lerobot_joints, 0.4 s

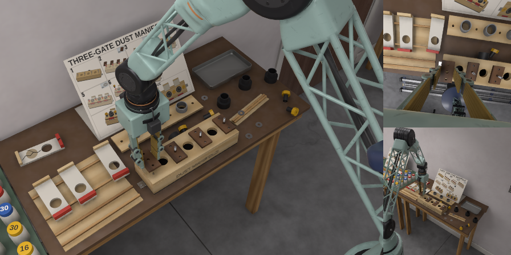R joints -19 35 111 1 35 18, 703 234 132, 0 1 -100, -1 -100 -1, 43. Torso joints 153. Camera 69 573 1117, 50 -40 -77, -61 -79 1
{"j1.pos": -18.9, "j2.pos": 34.6, "j3.pos": 110.7, "j4.pos": 1.1, "j5.pos": 34.5, "j6.pos": 18.4, "grip.pos": 24, "t1.pos": 152.7}

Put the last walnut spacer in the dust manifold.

{"j1.pos": -19.0, "j2.pos": 34.9, "j3.pos": 110.6, "j4.pos": 0.7, "j5.pos": 34.4, "j6.pos": 19.0, "grip.pos": 19, "t1.pos": 152.8}
